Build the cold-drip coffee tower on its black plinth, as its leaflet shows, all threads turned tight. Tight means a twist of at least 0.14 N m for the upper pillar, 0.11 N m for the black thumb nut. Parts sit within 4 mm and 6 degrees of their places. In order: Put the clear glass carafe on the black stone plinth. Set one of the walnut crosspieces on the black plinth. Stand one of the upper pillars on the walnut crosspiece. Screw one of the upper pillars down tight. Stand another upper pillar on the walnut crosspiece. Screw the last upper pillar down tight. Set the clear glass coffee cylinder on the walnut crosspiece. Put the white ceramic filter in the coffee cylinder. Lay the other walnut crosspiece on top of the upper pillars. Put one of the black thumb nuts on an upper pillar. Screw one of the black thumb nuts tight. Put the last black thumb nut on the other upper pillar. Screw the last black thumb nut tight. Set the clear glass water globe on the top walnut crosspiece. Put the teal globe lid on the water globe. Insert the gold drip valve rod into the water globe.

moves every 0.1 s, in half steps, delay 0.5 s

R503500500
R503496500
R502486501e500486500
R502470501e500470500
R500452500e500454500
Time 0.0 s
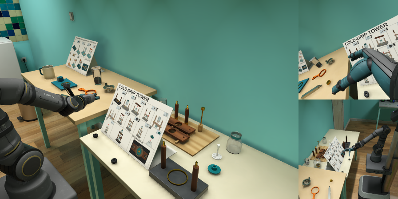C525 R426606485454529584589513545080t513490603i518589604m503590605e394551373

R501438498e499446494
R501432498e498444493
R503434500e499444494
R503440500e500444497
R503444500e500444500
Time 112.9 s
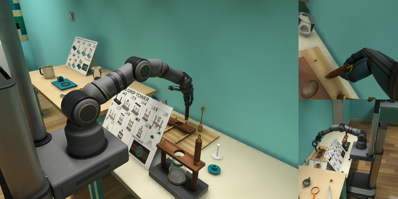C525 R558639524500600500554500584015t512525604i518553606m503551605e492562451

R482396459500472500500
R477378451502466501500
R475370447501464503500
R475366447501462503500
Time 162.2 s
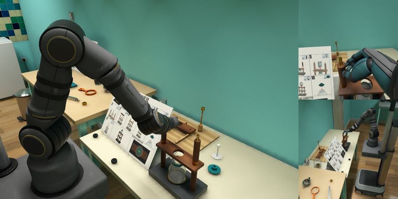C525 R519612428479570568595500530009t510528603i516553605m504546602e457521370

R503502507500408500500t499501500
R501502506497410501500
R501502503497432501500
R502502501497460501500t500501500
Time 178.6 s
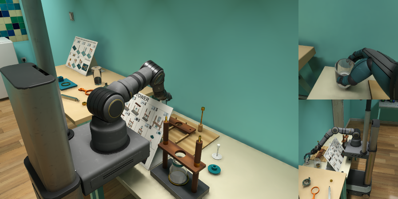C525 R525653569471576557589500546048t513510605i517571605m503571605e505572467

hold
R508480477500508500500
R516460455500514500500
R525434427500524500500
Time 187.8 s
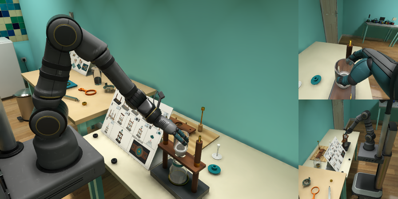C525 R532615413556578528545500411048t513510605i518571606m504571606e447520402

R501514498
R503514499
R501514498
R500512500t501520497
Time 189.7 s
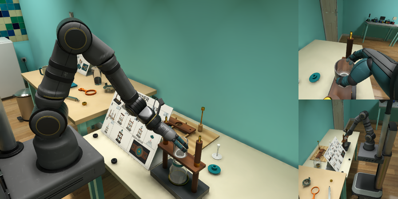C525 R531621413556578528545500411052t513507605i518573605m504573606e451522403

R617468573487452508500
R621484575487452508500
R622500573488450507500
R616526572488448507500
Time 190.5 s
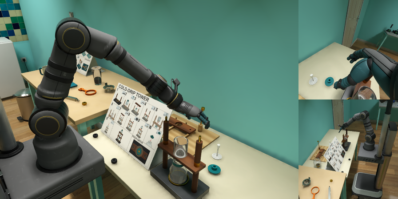C525 R552605427539585536573496431069t513498605i518580606m503580606e453522403

R566618539488452507500
R556618535488458507500
R545614530491462506500
R531598523494472506500
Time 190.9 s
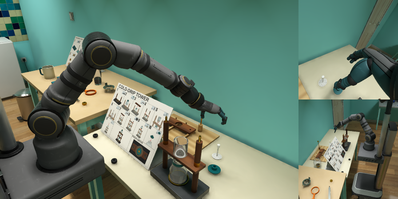C525 R567610437525589539588496452069t513498605i518580606m503580606e471534402

R519580515495480504500
R507552507
R502528504
hold
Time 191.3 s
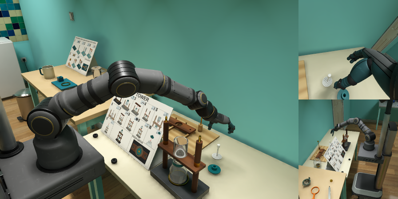C525 R580630445509593536598498481069t513498605i518580606m503580606e486555397

hold
hold
R500518507t500502500i500498500m500498500
R501534513503500499500t500507500i500493500m500492500
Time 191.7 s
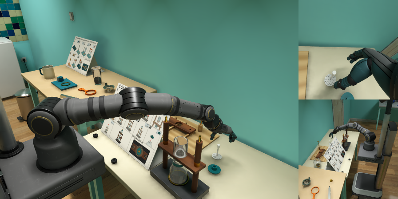C525 R583644448501594534600500494069t513498605i518580606m503580606e491573397

R502546518t500511500i500489500m500489500
R502546518t500510500i500489500m500489500
R501544517t500510500i500489500m500489500
R500540514t500509500i500496500m500494500
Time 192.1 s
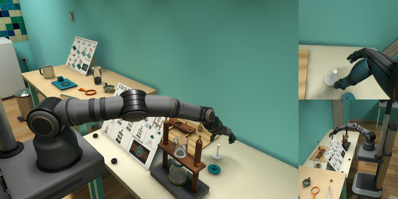C525 R584645448502594534600500495069t513498605i518580606m503580606e491574398

R501528510t500503500i500495500m500496500
Rt500503500
Rt500501499i500496499m500498499
Rt500508499i500493499m500496499
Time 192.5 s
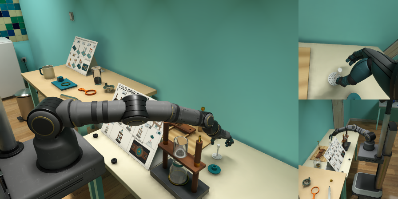C525 R584652451502594535600500495047t513509605i518569606m503568606e492579400

Rt500501500i500500499m500499500
Ri500502500m500501500
Rt500503500i500497500m500496500
Rt500505500i500497501
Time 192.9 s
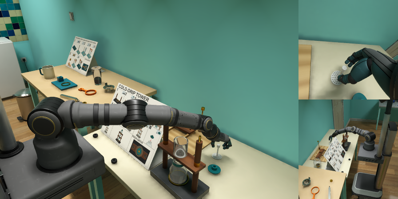C525 R584657452502594535600500495035t513515605i518563606m504563606e491585403

Ri500496500
Rt500505500i500496500m500495500
Rt500504500i500495500m500496500
Rt500504500m500495500
Rt499504500i500495500m500495500
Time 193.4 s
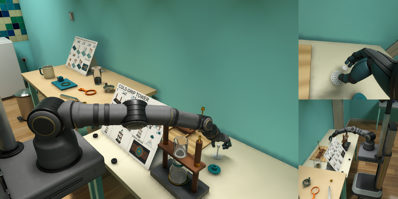C525 R584657453502594535600500495030t513518605i518561605m504561605e491585403

Rt499504500i500495500m500495500
Rt500504500i500495500m500495500
Rt500500499i500499500m500495500
Rm500495500
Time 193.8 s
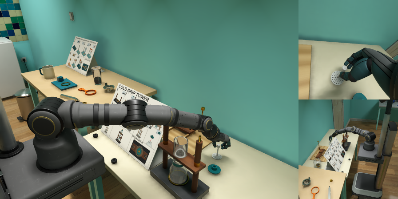C525 R584657453502594535600500495018t513524605i518555605m504554605e491585403

Rm500495500
Rt501505499i500496499m500500499
Rt501511497i499491497m500499498
Rt501513497i499490497m500499498
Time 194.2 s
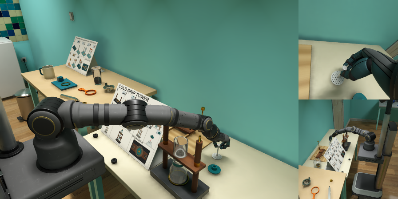C525 R584657453502594535600500495010t512527605i518551606m504549605e491585403

hold
R500490500t502511497
R500474500i499490496
R500460500i499489496
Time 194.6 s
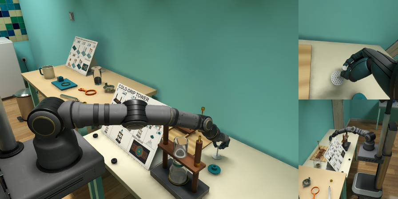C525 R584657453502594535600500495008t512526604i518550606m504544605e491585403

R500454500t503512496
R500464500i500489496
R500478500
Rt503513496
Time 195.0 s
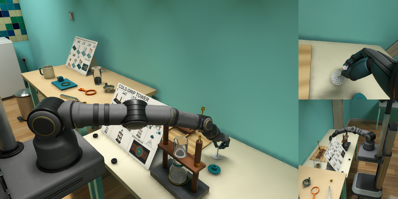C525 R584656453502594535600500495004t512530604i518550606m503544604e491585403

Ri499488495m500498499
Rt503514495i499487495
Rm500498499
R498494499
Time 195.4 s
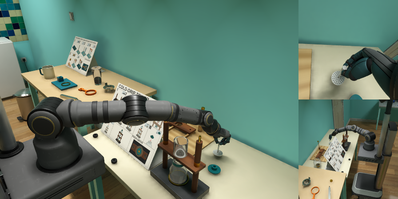C525 R584651453502594535600500495004t512530604i517550606m503544604e491580402

R492470494500506500500t504515495i498486495
R483442489500512500500m500499500
R474408481500520500500i498485494e479384491
R467386474500526500500t505515494
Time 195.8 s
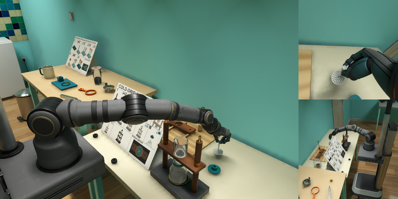C525 R584649453502594535600500495004t512530604i518550606m503543604e491579401

R462370470500528500500
R459366468501530503500
R459364468501530503500
R459364471501530503500
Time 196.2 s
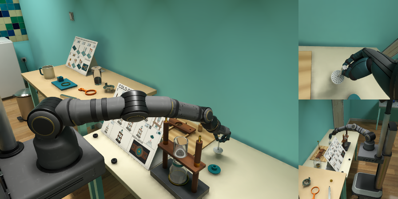C525 R583645452503594535600500492002t511531604i519550606m503542603e491574400

R456364469499530502500
R449370464499532502500t506514495i496484493m500499499
R434390451499532502500
R417414440501534503500
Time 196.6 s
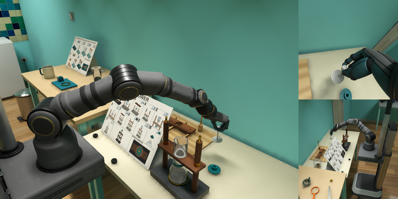C525 R578626448508594534598500478001t511532603i521550606m503541603e485553399

R401446428501532503500t507515494i499485494
R393472419501532503500
R387490413499532502500
R385498412499532502500t505515494i497484493
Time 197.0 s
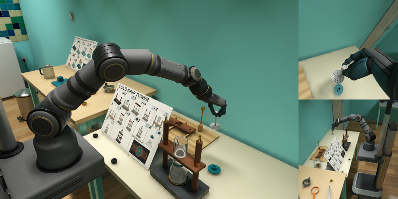C525 R571604442513594533592500461001t511532603i520550606m503541603e475538397

R386502415501530503500
R394510421501528503500
R420524440501522503500
R449538461499518502500
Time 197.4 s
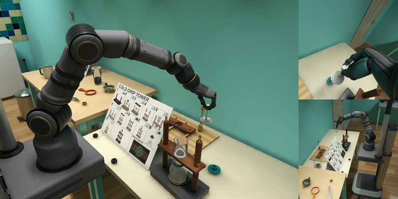C525 R557593432519593531583501445001t513531604i519550606m503540602e459525395

R476534482t502515494i501485494
hold
hold
R500502500499500502500
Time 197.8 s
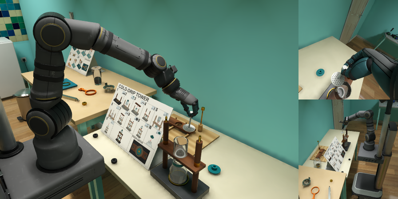C525 R538593417524593527573502431002t514530604i516551606m503540602e439517396

Rt500515495i501484494
hold
R500500500498500499500
R499502502493500493500
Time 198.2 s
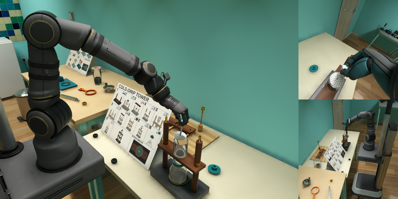C525 R532598412525593525567502426002t515530604i515550606m503540602e435517397

R499502502489498491500t500515494
R499502502488498490500
R499500502489498491500
hold
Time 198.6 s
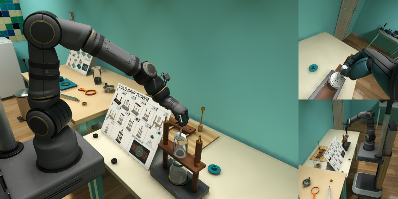C525 R532598412525594525567502426002t514530604i516550606m503540602e435517397

hold
R502500501
hold
hold
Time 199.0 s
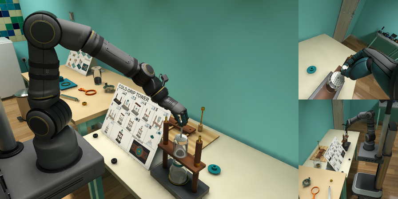C525 R531599412528594521567497426002t513530604i516550606m503540602e435517397

R502500501502500501500
R503502499508502503500
R503504499511502505500
R503508499511502505500
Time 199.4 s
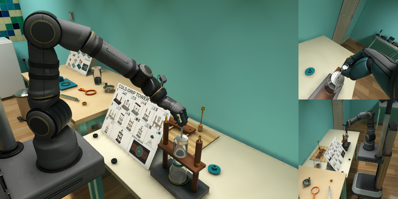C525 R531599412531593518568492427002t512530604i516550606m503541602e435517397

R502510501
R502512501
R500514500
R501514498
R500514500
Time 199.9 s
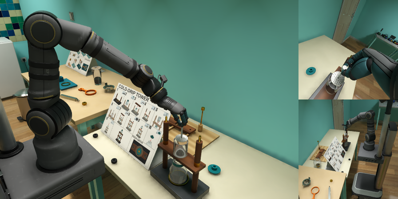C525 R531599412530593521567495426002t512530604i516550606m503541602e435517397

R500512500
R502512501
hold
R502500501
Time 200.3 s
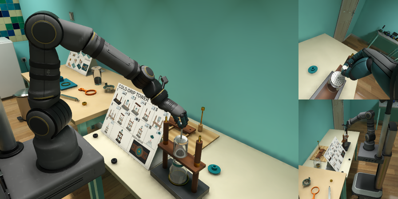C525 R531601413529593523567498426002t512530604i516550606m503541602e436517397

hold
R500496500
hold
hold
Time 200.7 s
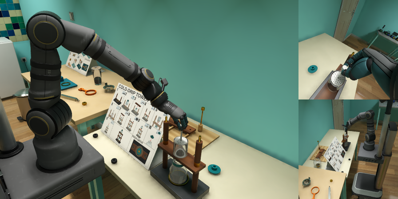C525 R531603413529593523567498426002t512530604i516550606m503541602e437517397

hold
R502520501
R502540501t501517494i501483493
R500558500t501517493
